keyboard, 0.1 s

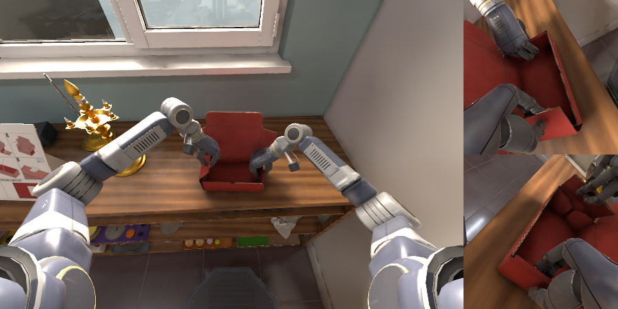R 115 595 391, 6 100 1, -100 6 1, 3, tips 16 33 124, 25 51 124, 6 51 124, -10 43 56, -22 41 52. L -102 514 381, -30 95 -7, -92 -31 -24, 0, tips 14 -53 118, 21 -61 127, 3 -68 121, -10 -40 66, -22 -39 60. Base. Head 0 50. Camera 631, 0 77 64, 100 0 0

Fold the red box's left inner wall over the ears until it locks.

R> x3
